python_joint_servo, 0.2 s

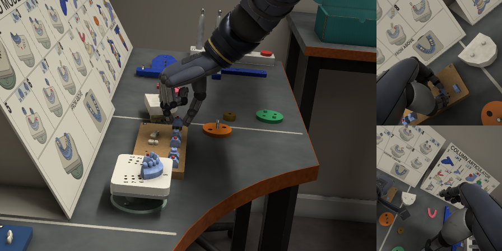R joints 119 11 -79 103 -95 100 -89, 439 49 311, 0 0 -100, 100 0 0, 96, tips 15 -12 123, 21 106 124, 4 106 125, -13 107 122, -28 104 102. L joints -56 142 38 121 52 -53 105, 525 193 47, 2 0 -100, -99 -12 -2, 6, tips 15 -32 124, 15 -61 126, 7 -44 65, -10 -41 58, -22 -41 53. Torso joints 639. Camera 361 1225 472, 13 -91 -39, -98 -17 9
right.servo_j([2.081, 0.200, -1.386, 1.804, -1.665, 1.754, -1.559])
right.gripper.move(0.096)
right.move_thumb(0.015, -0.012, 0.123)
right.move_index(0.021, 0.106, 0.124)
right.move_middle(0.004, 0.106, 0.125)
right.move_ring(-0.013, 0.107, 0.122)
right.move_little(-0.028, 0.104, 0.102)
left.servo_j([-0.985, 2.480, 0.670, 2.116, 0.902, -0.920, 1.836])
left.gripper.move(0.006)
left.move_thumb(0.015, -0.032, 0.124)
left.move_index(0.015, -0.061, 0.126)
left.move_middle(0.007, -0.044, 0.065)
left.move_ring(-0.010, -0.041, 0.058)
left.move_little(-0.022, -0.041, 0.053)
torso.move(0.639)

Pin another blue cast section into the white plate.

left.servo_j([-0.930, 2.474, 0.673, 2.122, 0.972, -0.916, 1.787])
left.gripper.move(0.000)
left.move_thumb(0.015, -0.039, 0.122)
left.move_index(0.016, -0.053, 0.124)
left.move_middle(0.007, -0.045, 0.065)
left.move_ring(-0.011, -0.042, 0.058)
left.move_little(-0.021, -0.041, 0.052)
